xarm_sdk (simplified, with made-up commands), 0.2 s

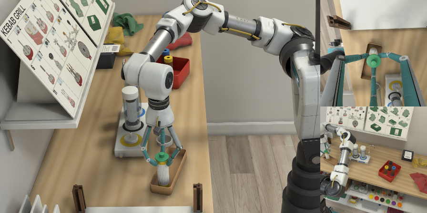R 507 200 108, 0 0 -100, 86 -51 0, 30, tips 0 -22 198, 18 11 198, -19 11 199. Base. Camera 401 1331 1042, 8 -84 -54, -100 -6 -5
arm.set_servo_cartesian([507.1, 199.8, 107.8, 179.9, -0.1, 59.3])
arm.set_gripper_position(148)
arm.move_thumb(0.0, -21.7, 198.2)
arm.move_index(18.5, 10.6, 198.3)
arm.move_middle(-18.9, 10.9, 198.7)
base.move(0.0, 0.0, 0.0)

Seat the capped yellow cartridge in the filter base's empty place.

arm.set_servo_cartesian([507.4, 200.0, 127.9, 179.8, -0.1, 59.3])
arm.set_gripper_position(76)
arm.move_thumb(0.0, -14.7, 196.1)
arm.move_index(8.5, 4.6, 195.3)
arm.move_middle(-8.2, 4.8, 195.4)
